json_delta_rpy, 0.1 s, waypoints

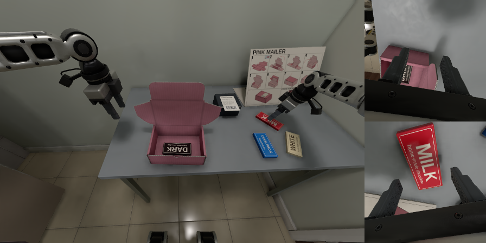R 570 -462 60, 18 14 -97, -63 78 0, 78. L 451 228 199, -1 -7 -100, 100 -2 0, 50. Base. Head 0 49. Camera 118 0 516, 66 0 -75, 0 -100 0

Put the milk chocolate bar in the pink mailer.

{"right": {"position": {"x": -0.5, "y": 0.2, "z": -19.7}, "rotation": {"roll": -0.1, "pitch": 0.1, "yaw": 0.1}}, "left": {"position": {"x": -0.5, "y": -0.6, "z": 0.2}, "rotation": {"roll": 0.0, "pitch": -0.2, "yaw": 0.8}}, "base": {"forward": 0.7, "left": 0.0, "turn_left": 0.0}, "head": {"pan": -0.5, "tilt": -0.2}}
